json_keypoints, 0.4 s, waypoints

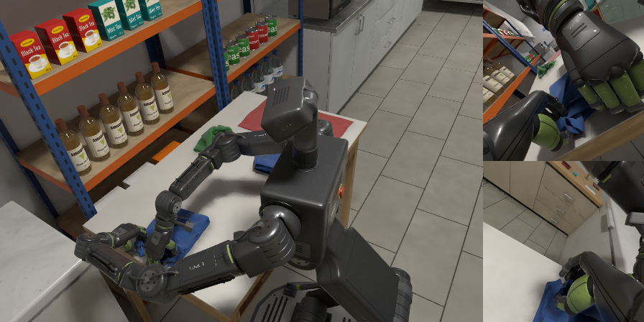R 425 202 838, -5 -14 -99, 29 95 -15, 33, tips 15 22 124, 21 70 125, 4 71 125, -12 71 122, -28 73 109. L 556 181 839, -2 -24 -97, 15 96 -25, 25, tips 15 -28 124, 21 -69 125, 4 -69 125, -12 -63 121, -28 -65 110. Base. Camera -188 745 1872, 36 -68 -64, -91 -40 -10
{"right": {"points": [431.3, 218.7, 956.2, 417.8, 176.6, 841.5, 433.2, 226.8, 833.6], "thumb": [15.3, 22.3, 123.7], "index": [21.1, 70.2, 125.0], "middle": [3.7, 70.7, 125.2], "ring": [-12.2, 71.4, 121.6], "little": [-27.8, 73.0, 108.9]}, "left": {"points": [558.8, 210.8, 955.5, 559.3, 203.1, 833.7, 552.4, 159.9, 844.8], "thumb": [15.3, -28.5, 123.9], "index": [20.7, -68.6, 125.1], "middle": [3.7, -68.6, 125.0], "ring": [-12.2, -63.4, 121.5], "little": [-28.0, -65.3, 109.6]}, "base": [0.0, 0.0, 0.000]}

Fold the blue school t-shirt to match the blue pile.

{"right": {"points": [431.4, 218.3, 952.3, 419.5, 181.0, 837.1, 431.3, 219.5, 830.6], "thumb": [15.2, 30.6, 122.9], "index": [21.1, 66.1, 124.0], "middle": [3.7, 67.7, 124.2], "ring": [-12.2, 65.4, 121.6], "little": [-27.8, 68.0, 108.9]}, "left": {"points": [558.7, 210.5, 951.5, 558.8, 203.3, 829.5, 551.8, 159.2, 840.8], "thumb": [15.2, -27.3, 124.2], "index": [20.7, -68.4, 125.0], "middle": [3.7, -67.9, 125.0], "ring": [-12.2, -63.3, 121.5], "little": [-27.9, -65.9, 109.6]}, "base": [0.1, 0.0, 0.000]}
